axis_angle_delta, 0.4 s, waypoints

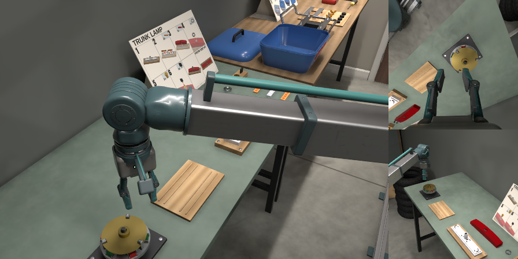R 833 198 194, 0 1 -100, 80 61 0, 40. Base. Camera 607 626 721, 20 -78 -60, -97 -25 0

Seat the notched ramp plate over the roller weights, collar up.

position: -0.1 0.0 0.2; rotation: 0.21 0.97 0.08 0.2
base: 0.0 0.0 0.0
